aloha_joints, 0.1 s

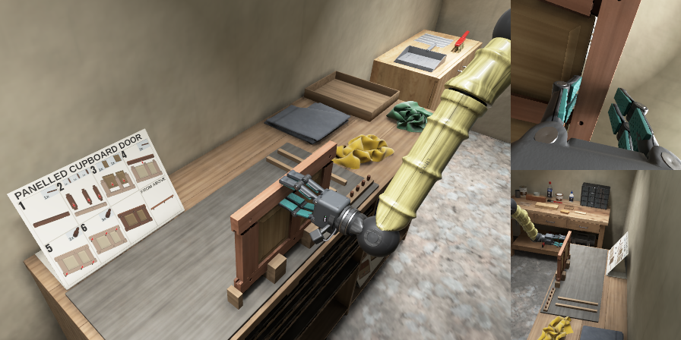R joints 128 -13 34 99 -134 -83 55, 872 97 301, 95 -31 0, 0 0 100, 59. Torso joints 681. Base. Camera 680 794 918, 30 -73 -61, -93 -38 0
[2.236, -0.225, 0.595, 1.725, -2.333, -1.452, 0.956, 0.52, 0.681, 0.000, 0.000, 0.000]

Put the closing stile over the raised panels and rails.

[2.235, -0.234, 0.593, 1.724, -2.328, -1.469, 0.960, 0.53, 0.681, 0.000, 0.000, 0.000]
